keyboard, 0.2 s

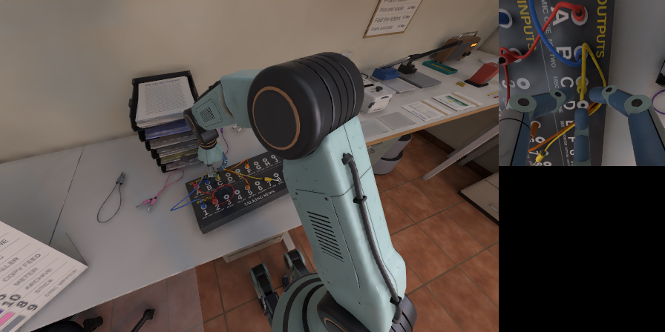R -136 540 402, 1 100 0, 9 0 100, 22, tips 0 -19 146, 16 9 146, -16 9 147. Base. Camera 1393, 0 79 62, 100 0 0

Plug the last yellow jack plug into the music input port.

> d2 r54 z2 index -1 0 1 middle 1 -1 0
